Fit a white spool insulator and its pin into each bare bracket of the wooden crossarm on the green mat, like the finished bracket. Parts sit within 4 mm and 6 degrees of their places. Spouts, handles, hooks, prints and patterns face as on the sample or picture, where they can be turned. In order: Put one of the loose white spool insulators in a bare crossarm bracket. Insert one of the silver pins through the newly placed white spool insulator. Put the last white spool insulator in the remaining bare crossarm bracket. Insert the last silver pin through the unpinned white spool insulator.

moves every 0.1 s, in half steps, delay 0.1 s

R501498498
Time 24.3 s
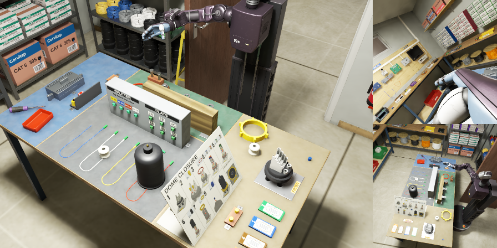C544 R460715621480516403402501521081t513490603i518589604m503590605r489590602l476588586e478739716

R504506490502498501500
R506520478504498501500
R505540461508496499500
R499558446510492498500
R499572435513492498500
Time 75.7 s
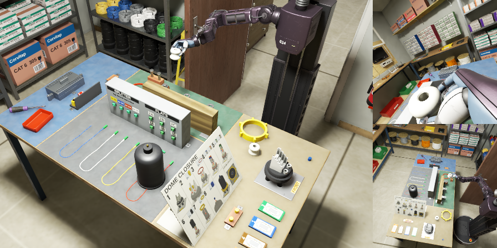C544 R485747636451536421415500553024t513513605i512561606m505538553r492536547l482535543e546743721

hold
hold
R506516501501498498500
R517534502503496499500
R526558502505492498500e517522515
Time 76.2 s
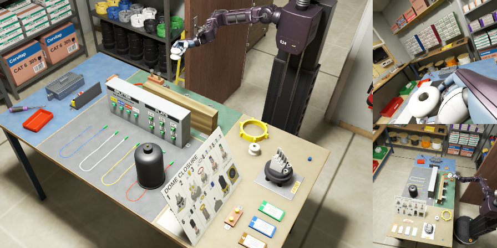C544 R486748636451537421415500552024t513513605i512561606m505538553r492536547l482535543e547743722

R532574503506490496500e525536517
R536590505509488496500e531542518
R536592505509488496500e538552514
R538594506509488496500e538550513
R538596504508490497500e537544512
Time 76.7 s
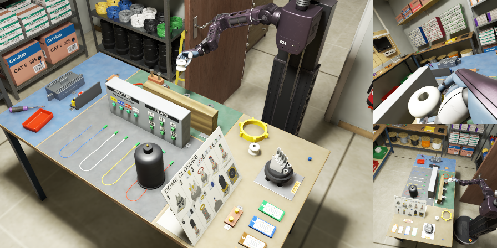C544 R494768637460543419410499544024t513513605i512561606m505538553r492536547l482535543e553753725

R538596504508488497500e533534510
R538596504507488495500e532534507
R536594505507488495500e531532505
R534594504509488496500e531534500
R526588497508490497500e527536491
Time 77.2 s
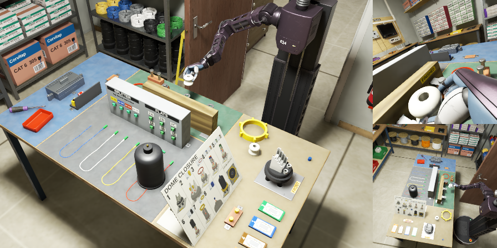C544 R503793638470550419406500535024t513513605i512561606m505538553r492536547l482535543e562763728

R519582489506494496500e523538480
R507562486e516534477
R500540487501498498500
R500520491
hold
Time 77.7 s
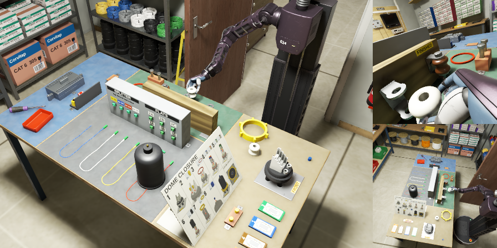C544 R507812636475554419405501530024t513513605i512561606m505538553r492536547l482535543e568772723

hold
hold
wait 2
R500496500
hold
R500498500
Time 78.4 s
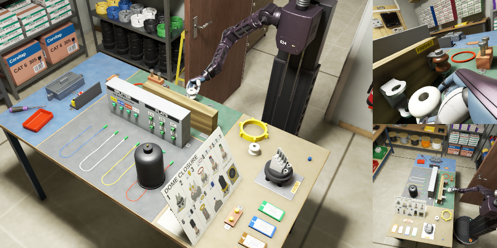C544 R507813636476554419404501529024t513513605i512561606m505538553r492536547l482535543e568772723

hold
hold
hold
R497498487501500503500
R491498473
R489498465499500502500
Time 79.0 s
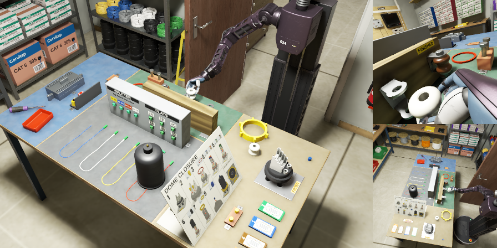C544 R506813635475554419404500530024t513513605i512561606m505538553r492536547l482535543e568773722

R488498467
R489498470
R489498470
R489498470
R488498471e489502470
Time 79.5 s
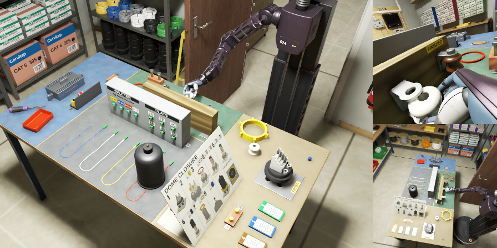C544 R502813626475553419404500530024t513513605i512561606m505538553r492536547l482535543e566776714

R490500475e490500475
R494500481e492502480
R498500490e496502489
Re497500496
hold
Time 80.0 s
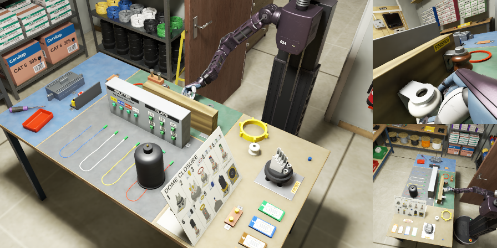C544 R500813621475553419404500530024t513513605i512561606m505538553r492536547l482535543e564776708

hold
R503500499t502509499i501491498
Rt499500500i500499500
Rt500498500i500502500
Rt500496500i500504500
Rt500492500i500511500m500499502r500500501l500500501
Rt500494500i500509500m500500505r500500503l501498502
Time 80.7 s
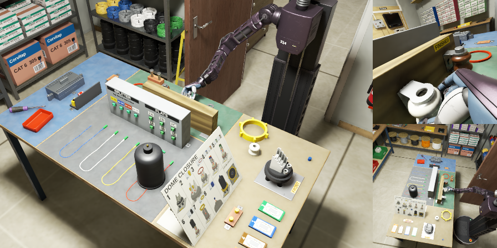C544 R500813621475553419404500530029t513509605i512564606m505538553r492536547l482535543e564776708

Rt500499500i500505500m500500505r500499503l500498504
Rm500500505r500498505l500499503
Rt500503500m500499504r500499503
Rm500499504r500500503l500501503
Rr500500502
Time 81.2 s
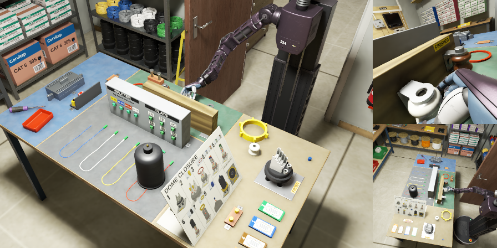C544 R500813621475553419404500530035t513507605i512572606m505537560r492534552l482533547e564776708

Rl500500501
Rr500500501l500500501
Rr500500501
hold
Rr500499501l501499501
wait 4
R504498511
R510496530
R513492554500502500500
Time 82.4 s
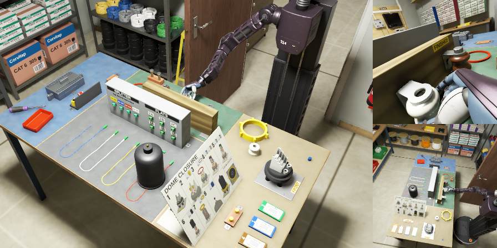C544 R500813623475553419404500530034t513508605i512572606m505536562r492534556l482533550e564776709

R510488572502504501500
R493484584505510498500e497462563
R467480588506518496500e484452554
R447480587507522495500e477448540
R438478587510524494500e475448532
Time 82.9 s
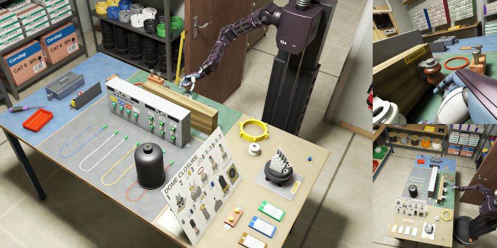C544 R497810643469556424408500538034t513508605i512571606m505536562r492534555l482533550e564769723

R436478586510526494500e476448526
R435476588512526495500
R435476588512526495500
R435476588510526494500
R439478586510526494500e476454508
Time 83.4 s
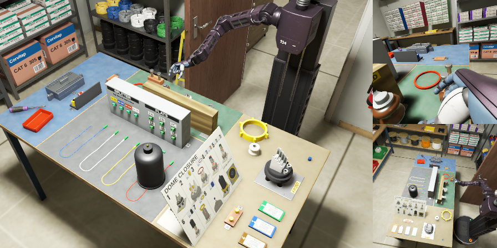C544 R480804667456565437418501558034t513508605i512571606m505536562r492534555l482533550e558756730

R441480582510524494500e476456503
R450480569509520496500e482466500
R463484551506516496500e488480496
R478490529504510500500e493490496
R492496512e497498496
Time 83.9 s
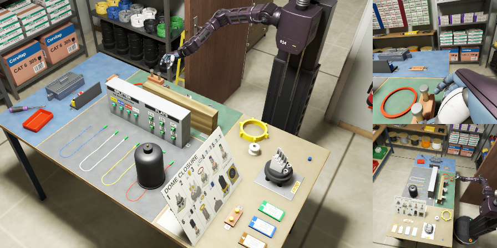C544 R466800685450570450430500571034t513508605i512571606m505536562r492534555l482533550e553746731

hold
hold
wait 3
R504500497
hold
hold
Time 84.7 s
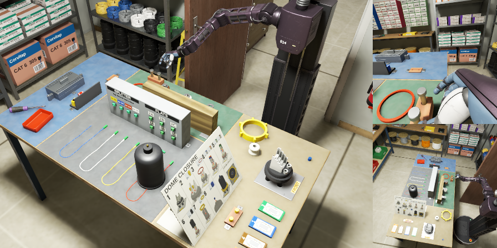C544 R466800686449570451430499572034t513508605i512571606m505536562r492534555l482533550e553746730

hold
R493510492t500503500i500497500
R484524483
R477532475499500497500t500503500i500497500
R476536472t499504500i500496500
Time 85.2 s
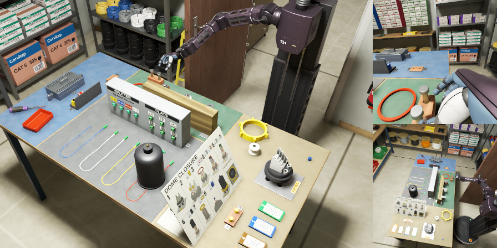C544 R464803683449571451430500572030t513510605i512569606m505536562r492534555l482533550e553749728

R479532476i500496500
R483526480t500509499i501490499r500500499l500500499
R490512488t500501500i500499500r499500500l500501500
R498504495i500501500
hold
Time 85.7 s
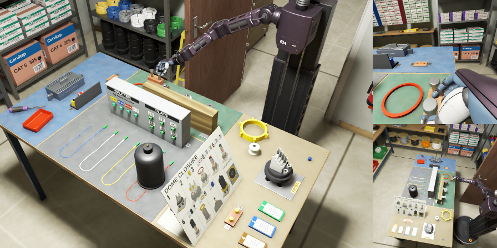C544 R459810679450571451430500572021t512516605i513563606m505536562r491534555l482533550e552758717

hold
Rr501500500l500499500
Rt500506500i500494500
hold
Rt500506500i500494500
Rt500505500i500494500
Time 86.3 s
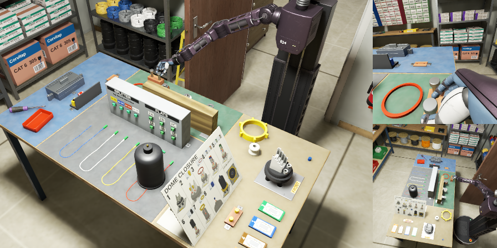C544 R459810679450571451430500572017t512518605i513560606m505536562r492534555l482532550e552758717

Rt500505500i500494500
Rt500505500i500494500
Rt500503499i500495499
Rt501510497i501489496m500500499r500500499l500501499
Rt502517495i503483494m500500497r500500497l501500498
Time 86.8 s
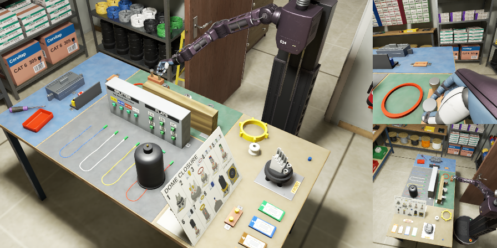C544 R459810679450571451430500572012t512521605i512555606m505536562r492534555l482532550e552758717

Rt502520494i503482494l501500498
Ri503482494m500500497l501500498
Rm500500497r500500498l501500498
Rr500500498l500500498
hold
Rm500500497r500500498l500500498
R503494499
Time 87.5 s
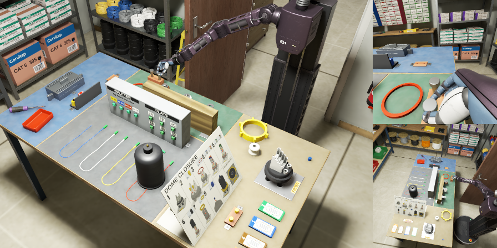C544 R459810679450571451430500572010t512523605i513554605m505537557r492533551l482533546e552758717

R503478499r499500498l500501498
R503456499m500501498
R503436499
R504422497r500501499l500501499
R509412491500498500500e485438530
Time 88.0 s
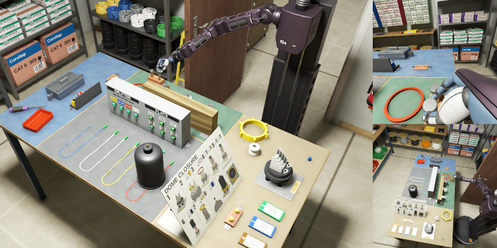C544 R459802679450571451430500572010t512523605i513554605m505538553r491533549l482534544e551754721

R517412480500494500500e486434529
R535432453500488500500e489452517
R551460430500482500500r500501499e496480507
R560480416500480500500e499500497
R561488414500478500500
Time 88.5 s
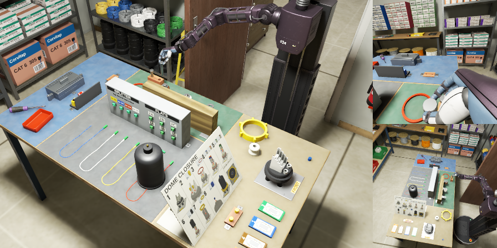C544 R465785670453571447425500566010t512523605i513554605m505538553r492535548l482535543e548742726

R561488414500478500500
R561488414500478500500
R560488416500478500500
R560488416500478500500
R561490414498478499500e496528469
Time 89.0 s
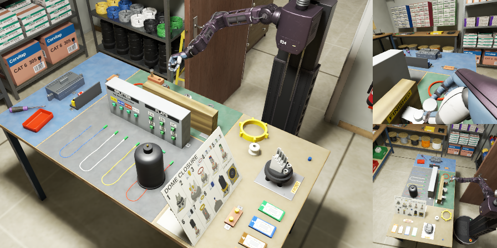C544 R479782650463571440415500553010t512523605i513554605m505538553r492535547l482535543e548747722

R561488414498480499500e496528464
R559488418500480500500e496528460
R555488422500480500500e498528459
R545492438500484500500e499522466
R531494457500488500500
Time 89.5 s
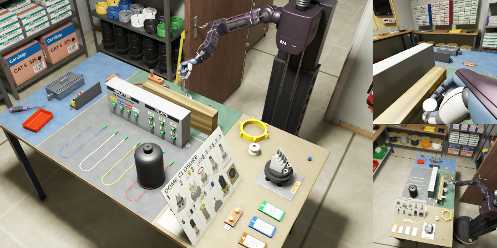C544 R496779626476571434406500535010t512523605i513554605m505538553r492535547l482535543e548755712

R517496480
R507496495
hold
hold
R503498499
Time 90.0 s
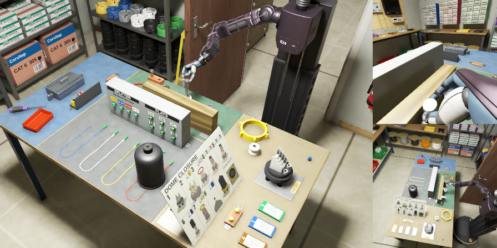C544 R500779621479571433405500530010t512523605i513554605m505538553r492535547l482535543e547757708

R503502499
R504510497
R504516497
R503518499
R502520501
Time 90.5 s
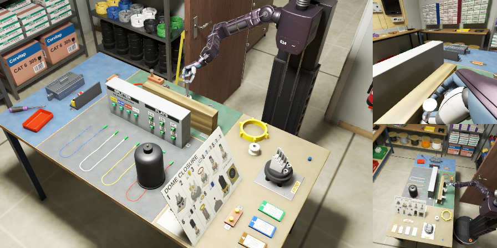C544 R501781620479571433405501530010t512523605i513554605m505538553r492535547l482535543e548758708

R504522502
R504524502498500499500
R502526501
R500530500498500499500
R502534501
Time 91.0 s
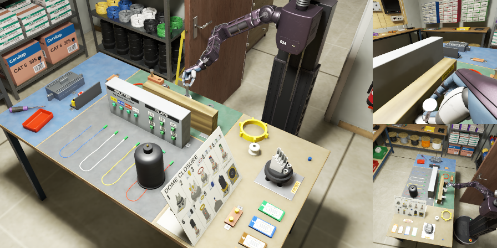C544 R501787621480571432405501530010t512523605i513554605m505538553r492535547l482535543e550761708

R502538501
R503542499t504519494r500501500e510512498
R503542499e508512497
R503536499
R503532499
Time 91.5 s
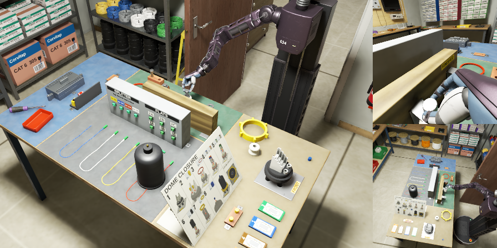C544 R500798621480571432405501530010t513523605i513554606m505538553r492536547l482535543e552764708

R503524499
R503514499
R502506501
hold
hold
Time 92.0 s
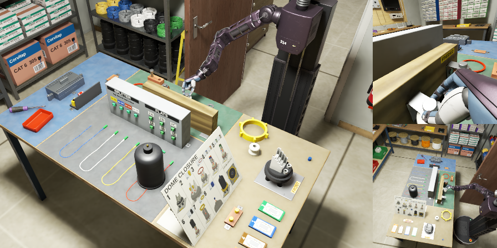C544 R500803620480570432405501530010t513523605i513554606m505538553r492536547l482535543e554767707

Rt501510497i501491497
R502502501t499500500i499500500
Rt500498500i500502500
R504498504t501497500i500505500
R506488514t501491500i500512500m500500502r500500501l500500501
